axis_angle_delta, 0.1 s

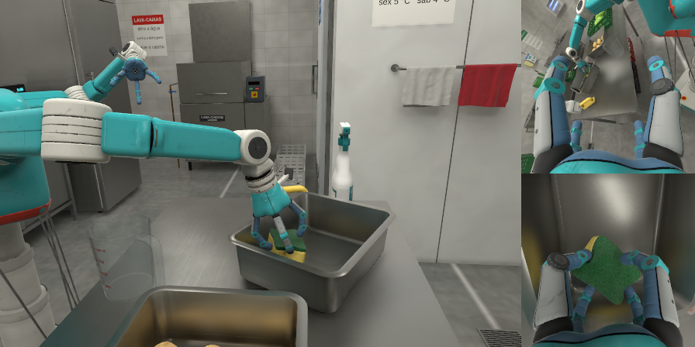R 481 -656 88, 29 -16 -94, -50 -87 0, 69, tips 0 -39 124, 32 0 123, 0 43 124, -36 0 123. L 459 55 380, -33 -84 -42, -93 36 0, 126, tips 0 73 123, 73 0 123, 0 -73 123, -73 0 123. Camera 33 -1170 463, 57 76 -32, 79 -61 -3

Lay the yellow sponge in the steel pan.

right position: 0.0 0.0 -3.5; gripper: 5.4; thumb: 0.0 0.4 0.0; index: 0.0 0.0 0.0; middle: 0.0 -0.6 -0.1; ring: 0.3 0.0 -0.1
left position: 0.0 0.0 0.0; rotation: -0.07 -0.98 -0.18 0.1
